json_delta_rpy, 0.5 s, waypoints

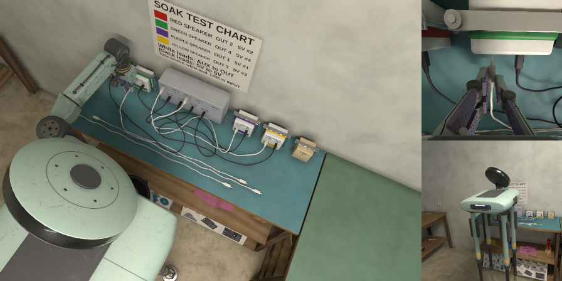R 680 326 64, 4 0 -100, 3 -100 0, 10. Base. Camera 87 -270 1225, 41 13 -90, 44 -90 7

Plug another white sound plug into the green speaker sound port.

{"arm": {"position": {"x": 13.2, "y": 0.8, "z": 0.1}, "rotation": {"roll": 0.0, "pitch": -0.2, "yaw": 0.0}, "grip": 0.00}}
